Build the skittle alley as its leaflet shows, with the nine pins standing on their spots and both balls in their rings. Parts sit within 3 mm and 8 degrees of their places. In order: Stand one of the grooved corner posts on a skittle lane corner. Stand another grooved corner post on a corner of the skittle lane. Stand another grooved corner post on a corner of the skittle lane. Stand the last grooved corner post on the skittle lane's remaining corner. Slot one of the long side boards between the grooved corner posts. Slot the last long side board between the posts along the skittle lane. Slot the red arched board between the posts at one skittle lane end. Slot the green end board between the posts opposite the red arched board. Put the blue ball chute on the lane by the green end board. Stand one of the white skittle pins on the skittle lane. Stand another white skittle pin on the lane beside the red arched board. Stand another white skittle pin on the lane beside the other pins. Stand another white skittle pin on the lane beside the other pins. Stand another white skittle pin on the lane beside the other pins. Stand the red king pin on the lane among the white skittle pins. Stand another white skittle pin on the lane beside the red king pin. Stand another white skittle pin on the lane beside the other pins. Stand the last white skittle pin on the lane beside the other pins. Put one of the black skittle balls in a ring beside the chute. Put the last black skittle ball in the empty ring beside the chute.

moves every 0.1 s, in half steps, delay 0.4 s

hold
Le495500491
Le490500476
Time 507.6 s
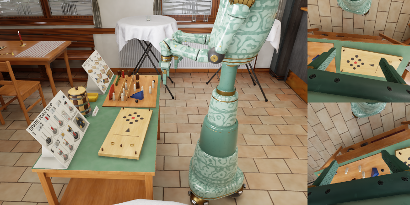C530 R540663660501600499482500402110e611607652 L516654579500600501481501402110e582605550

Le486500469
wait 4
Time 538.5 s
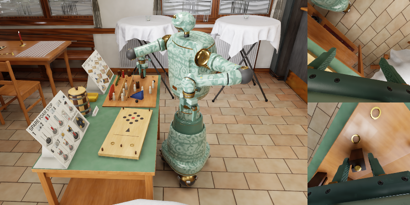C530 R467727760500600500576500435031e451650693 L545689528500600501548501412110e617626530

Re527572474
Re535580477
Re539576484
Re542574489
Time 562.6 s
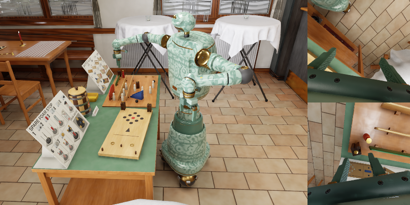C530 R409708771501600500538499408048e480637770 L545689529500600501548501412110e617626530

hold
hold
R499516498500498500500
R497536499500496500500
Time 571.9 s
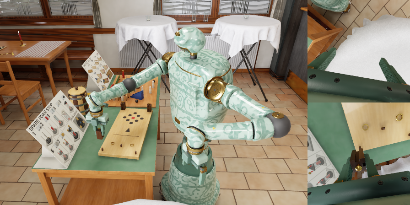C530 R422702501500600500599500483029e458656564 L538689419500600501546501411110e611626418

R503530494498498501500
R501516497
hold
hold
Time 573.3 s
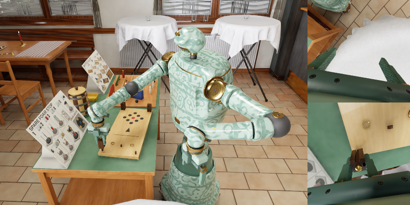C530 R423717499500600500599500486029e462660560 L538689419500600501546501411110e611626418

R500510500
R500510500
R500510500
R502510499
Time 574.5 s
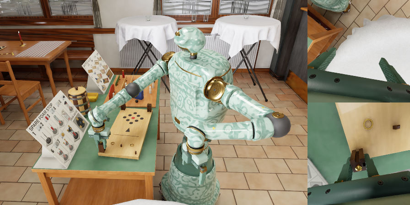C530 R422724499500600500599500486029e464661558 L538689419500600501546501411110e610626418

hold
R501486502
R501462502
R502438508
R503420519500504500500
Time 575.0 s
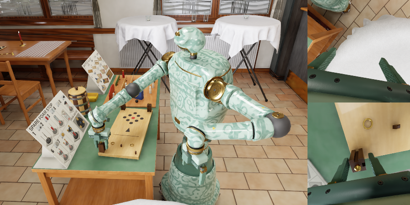C530 R423724498500600500599500486048e464661558 L538689419500600501546501411110e611626418

R507424544500508500500
R512448575500512500500e468516589
R517476597502516499500
R518492608501518497500
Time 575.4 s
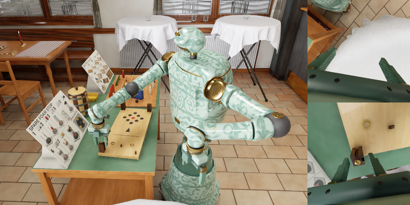C530 R423716499500600500599500486048e462661560 L538689419500600501546501411110e611626418

R519500610501520497500
R520502607501520497500
R520502607501518497500
R521500609503518496500
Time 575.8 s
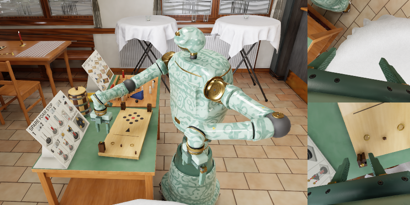C530 R425705513498600499597501478048e456663578 L538689419500600501546501411110e611626419

R520500607503520496500e516494603
R518502608501520497500
R518502608501518497500
R520500607501518497500
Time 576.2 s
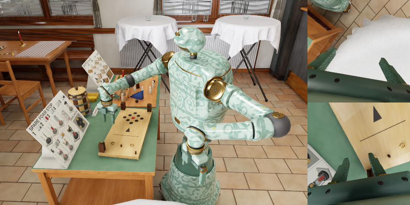C530 R429705537498600499593501464048e454666603 L538689419500600501546501411110e611626418

R520500607502520499500
R518502608502520499500e550468598
R518502608499518498500e556458593
R519500610499520498500
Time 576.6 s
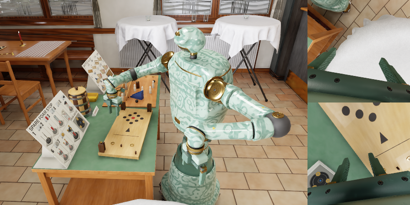C530 R433705560499600500587501451048e459663626 L538689419500600501546501411110e611626418

R520500607502520499500
R519500605502518499500
R519498605499518498500
R517498606500518500500
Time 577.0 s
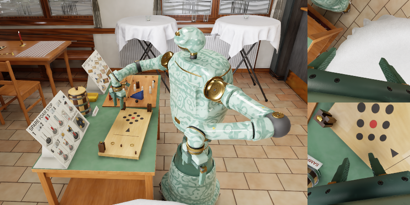C530 R437705583499600500579500439048e469656648 L538689419500600501546501411110e611626419

R517498606500518500500
R517498604500518500500
R518498603500518500500e547424503
R519498605500518500500e547444503
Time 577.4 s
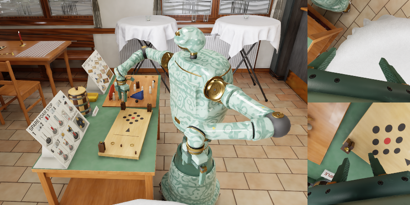C530 R441705606500600500570500428048e482632664 L538689419500600501546501411110e610626418

R519500605500520500500e542458503
R518500608500520500500e538470503
R518500608500518500500
R519500605500518500500
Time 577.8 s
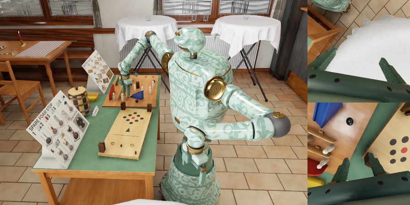C530 R445705629500600500559500419048e492608666 L538689419500600501546501411110e611626418

R519500605502518499500
R519500605502518499500
R519500605500518500500
R519500605500520500500
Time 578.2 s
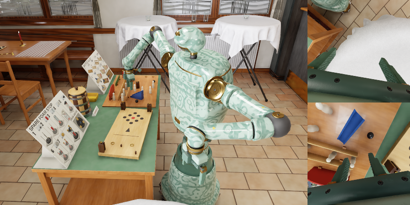C530 R449705653500600500547500412048e501601666 L538689419500600501546501411110e611626418

R519500605502520499500
R518500603502518499500
R517506597500516500500
R516518586500514500500
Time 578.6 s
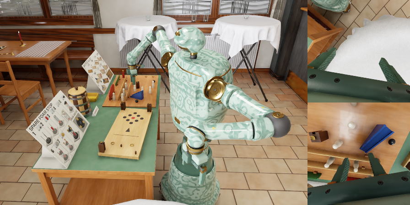C530 R453705676500600500534500406048e506601668 L538689419500600501546501411110e611626418

R513530563502512499500
R506536533
R502528512503502501500
hold
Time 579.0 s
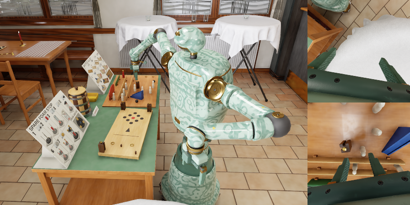C530 R457706699500600499521499402048e508607671 L538689419500600501546501411110e611626418

R500502500
hold
hold
hold
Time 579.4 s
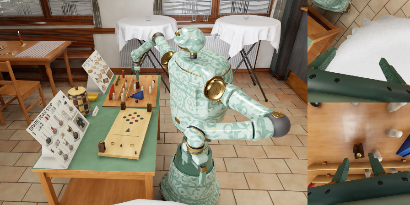C530 R459712708500600500515500401048e505614672 L538689419500600501546501411110e611626419

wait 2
R501500497
hold
R500498500
hold
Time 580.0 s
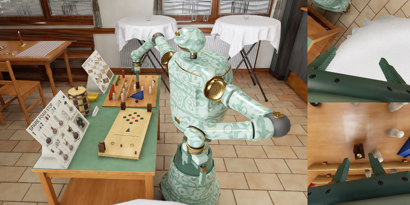C530 R459713708500600500515500401048e505614672 L538689419500600501546501411110e610626418

R500502500
R500514500500502500500
R497526499500504500500
R497532499
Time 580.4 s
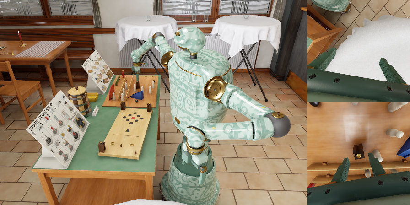C530 R459713707500600500515500401048e505614672 L538689419500600501546501411110e610626418

R500536500
R501546502
R500550500
R500532500500500500500
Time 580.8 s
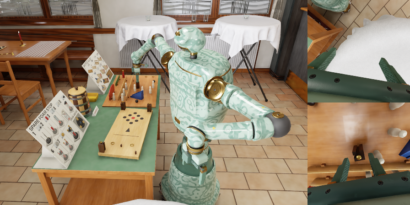C530 R458717707500600500514500401048e504616672 L538689419500600501546501411110e610626418

R500510500
hold
hold
R500500500500500500460
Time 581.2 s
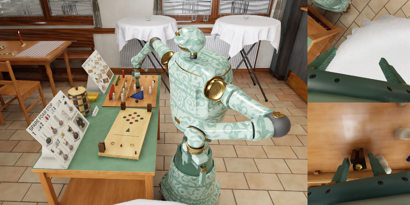C530 R458726707500600500514500401048e499622672 L538689419500600501546501411110e611626418

R500500500500500500460
R500498500500500500460
R500500500500500500490
R500496500500500500490
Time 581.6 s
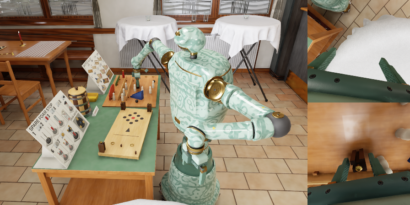C530 R458727707500600500514500401048e499623672 L538689419500600501546501411110e611626418

R502474499500500500490
R501448497
R498424488500498500500
R497412472500494500500e543444500
R489426440499490498500
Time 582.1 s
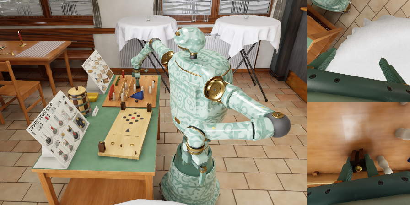C530 R458727707500600500514500401029e499623672 L538689419500600501546501411110e610626418

R483452412497486499500
R482476397498482501500
R482490392498480501500
R482494389499480498500
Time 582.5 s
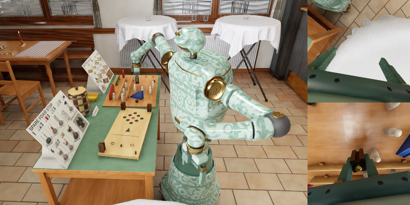C530 R458712704500600501516501401029e506613672 L538689419500600501546501411110e610626418

R484494389499482498500
R486494388498482501500
R489494388498480501500
R491494389497480499500
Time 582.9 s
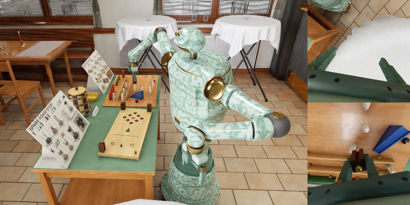C530 R454705683500600501528501404029e508603669 L538689419500600501546501411110e610626418

R491494389499482498500e474510498
R494494390500482500500
R494494390498482501500
R498494388498482501500
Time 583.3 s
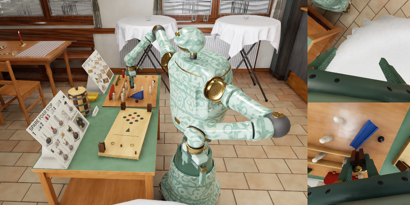C530 R451704659500600501541501409029e504599667 L538689419500600501546501411110e610626418

R500494389500480500500
R500496389499480498500
R501498391497482499500e449598498
R505502389497482499500
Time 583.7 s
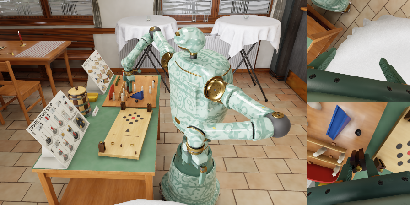C530 R449702635500600501554501416029e498602666 L538689419500600501546501411110e610626418

R506504391500482500500
R507506393500482500500
R507506393500482500500
R509506389501480502500
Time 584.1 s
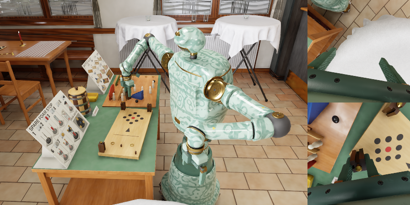C530 R450701610500600500565500424029e487617665 L538689419500600501546501411110e610626418

R513504387501480502500
R515504391500482500500
R517504391500482500500
R517506391500480500500
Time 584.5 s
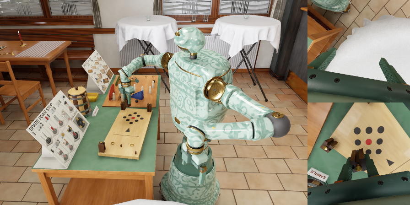C530 R451702587501600500575499434029e475653655 L538689419500600501546501411110e610626418

R519506390498480501500e470526392
R523504393497482499500e480524393
R523504393497482499500e486520392
R525506394498482501500e493512393
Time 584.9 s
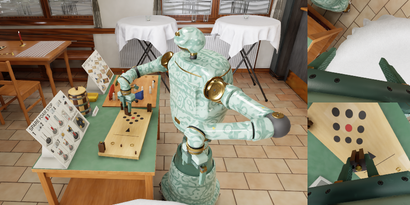C530 R454704562500600501584500446029e462665632 L538689419500600501546501411110e610626418

R527506393500482500500e495498396
R528504395499480498500
R528506395497480499500
R529506396497482499500
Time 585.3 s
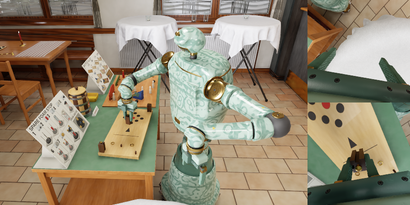C530 R458705538500600501591500459029e456669607 L538689419500600501546501411110e610626418

R531508400497482499500e537512403
R529520410497484499500e547524414
R526534425498488501500e552528432
R516540453498492501500
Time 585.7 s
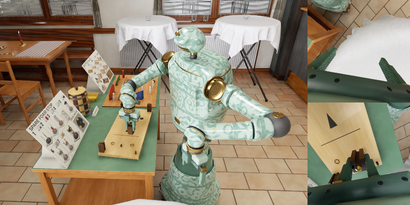C530 R464706514500600501596500473029e457669583 L538689419500600501546501411110e610626418

R508540480
R501526497
R499510503
hold
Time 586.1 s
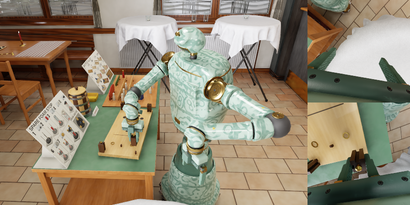C530 R470710494500600501599500484029e466672564 L538689419500600501546501411110e610626418

hold
hold
hold
hold
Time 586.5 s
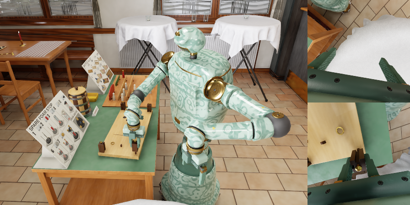C530 R471715491500600500599500486029e470675562 L538689419500600501546501411110e610626418

R499500503
hold
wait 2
R502502499
R502506499500498500500
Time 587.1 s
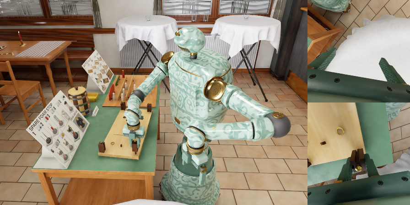C530 R471716492500600500599500486029e470675562 L538689419500600501546501411110e611626418

R501508502
R501510502
R500510500
R500510500
R501512502
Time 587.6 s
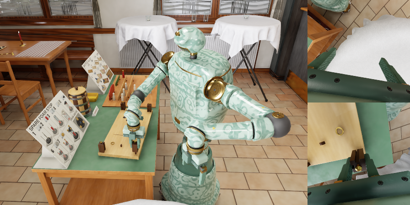C530 R471717492500600501599500487029e471676562 L538689419500600501546501411110e611626418

R501512502498500501500
R500510500
R500510500
R500510500
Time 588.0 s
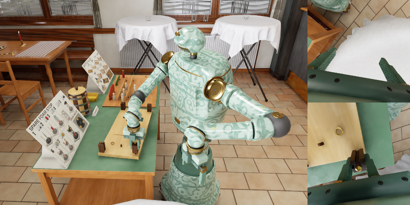C530 R471719492500600501599500487029e471677563 L538689419500600501546501411110e610626418

R500510500
R500510500
R500508500
hold
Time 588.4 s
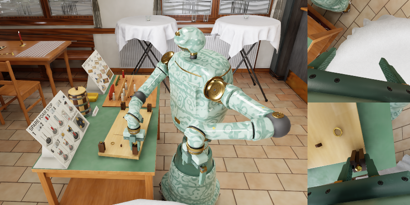C530 R471722492500600500599500487029e472678563 L538689419500600501546501411110e610626418

hold
R500502500500500500512
hold
hold
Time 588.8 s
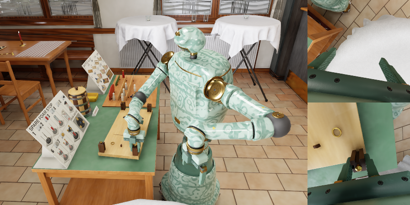C530 R471723492500600500599500487029e473679563 L538689419500600501546501411110e610626418

hold
R501490502
R501470502
R501446502
R500422504e472462494
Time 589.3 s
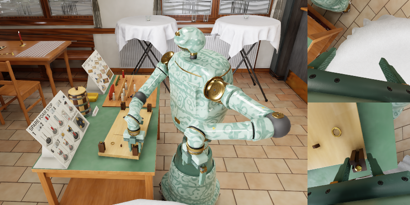C530 R471724492500600500599500487041e473679563 L538689419500600501546501411110e611626418

R496412518
R488426549e439442539
R478450579e434450571
R474476597501498497500e450476590
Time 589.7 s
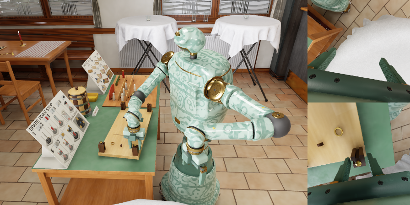C530 R471717492500600500599500487041e471676563 L538689419500600501546501411110e611626418

R475494603e468496598
R476502605502498499500e479502602
R476504605e489502603
R476504605e496500604
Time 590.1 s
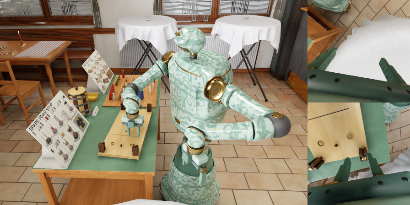C530 R469702502499600499599501487041e459666571 L538689419500600501546501411110e610626418

R477502607502498499500e504498606
R478502609e511496607
R479502606e520494607
R479504606502498499500e529492607
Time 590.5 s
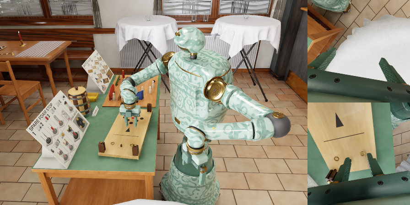C530 R463702524500600499599500488041e454666594 L538689419500600501546501411110e611626418

R480504608e537488605
R481502610e543482604
R482502607503498501500
R483502606
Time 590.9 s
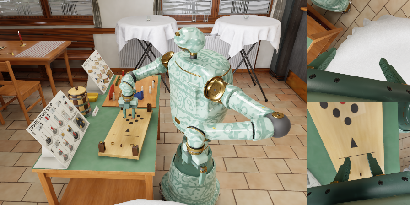C530 R458702547500600499599500489041e457666617 L538689419500600501546501411110e611626418

R483502606
R484504608
R484504608500498500500
R486500607
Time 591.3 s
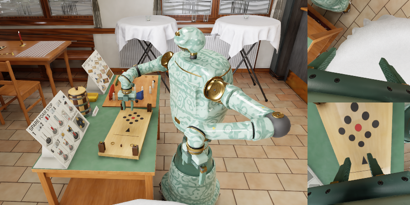C530 R454703570500600500600500490041e466662640 L538689419500600501546501411110e611626419

R487500604500498500500
R486500602500496500500
R483498606
R486498607
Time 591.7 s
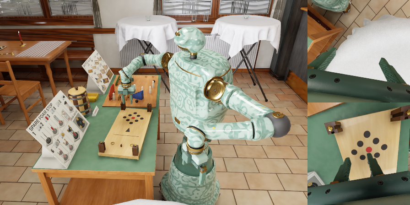C530 R450704593500600500600500491041e479645660 L538689419500600501546501411110e611626419

R489500608
R491500607501498502500
R491500604
R493502603
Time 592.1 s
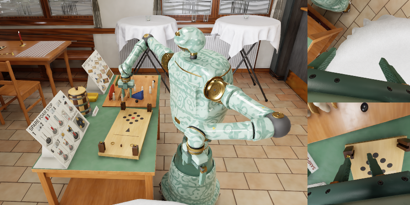C530 R447704616501600500600499493041e487612664 L538689419500600501546501411110e611626418

R494502605
R493502607502498499500
R493502607
R497502606500498500500
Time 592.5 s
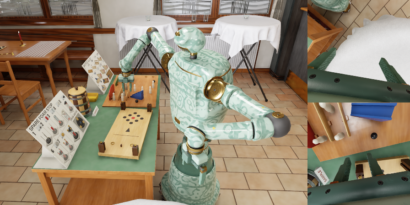C530 R445705640500600500600500494041e495602665 L538689419500600501546501411110e611626419

R497502606
R497502606502498499500
R500504606502498499500
R499504605
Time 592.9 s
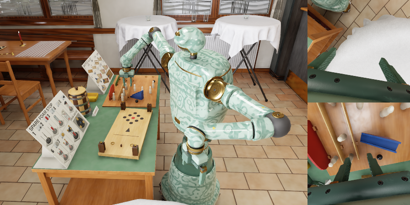C530 R443705663500600500600500494041e499603667 L538689419500600501546501411110e611626419

R499506600503498501500
R500516590
R500528572
R497534542
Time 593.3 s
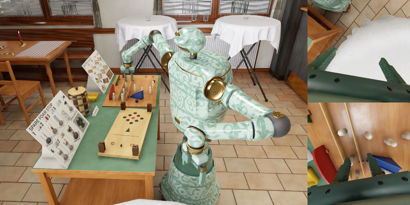C530 R443706687500600499600500496041e500609669 L538689419500600501546501411110e611626418

R499532519
R500518504
hold
hold
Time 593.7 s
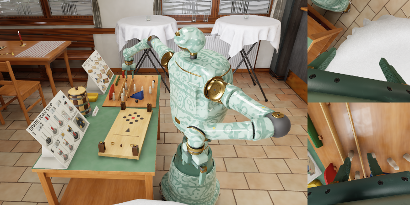C530 R442709706500600500600500497041e495620670 L538689419500600501546501411110e611626418

R500500500
hold
R500506500500498500482
R499522498
